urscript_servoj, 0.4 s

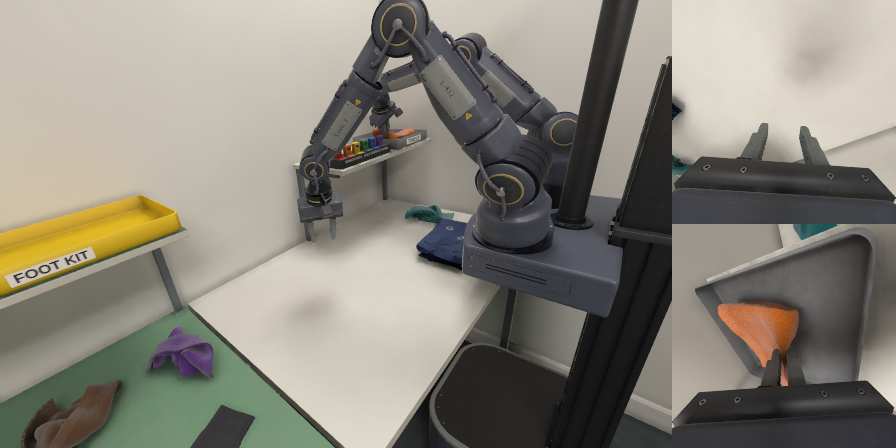R joints -30 54 -41 57 -24 66 18, 660 -264 372, 24 -55 -80, 19 84 -52, 8. L joints 0 33 -29 102 18 35 -78, 478 334 192, 20 -16 -97, 63 78 0, 44. Torso joints 551. Base. Camera -83 854 563, 64 -65 -41, -74 -66 -9
servoj([-0.5194, 0.9458, -0.7173, 0.9866, -0.4236, 1.1595, 0.3217]) # right
rq_move(236) # right
servoj([0.0004, 0.5749, -0.5076, 1.7841, 0.3198, 0.6033, -1.3614]) # left
rq_move(152) # left
set_torso([0.551])
set_base([0.000, 0.000, 0.0000])

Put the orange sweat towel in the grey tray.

servoj([-0.5184, 0.9293, -0.6698, 1.0396, -0.3881, 1.0957, 0.3105]) # right
rq_move(244) # right
set_base([0.000, 0.000, -0.0001])
